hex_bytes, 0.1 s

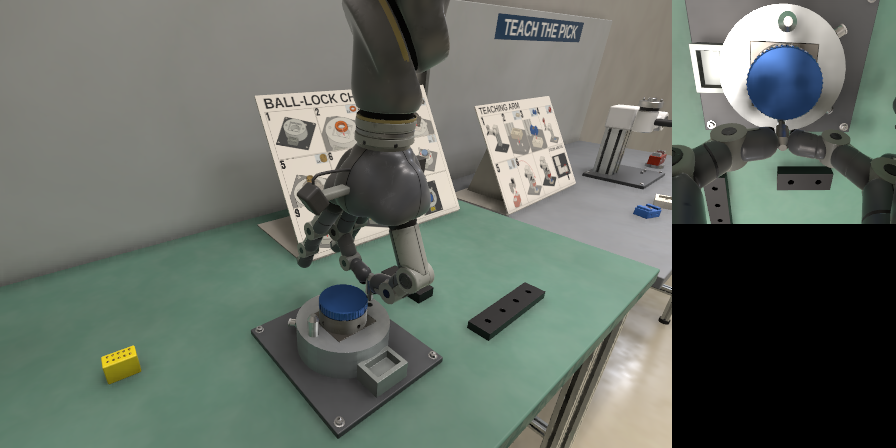R 43 260 380, -3 100 4, -61 -5 79, 6, tips 0 -17 157, 30 99 175, 0 13 159, -30 103 173. Base. Camera 337, 0 43 91, 100 -1 0

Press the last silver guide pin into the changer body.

80C801827800800800FFF800800800800800800800800800800800800800800800
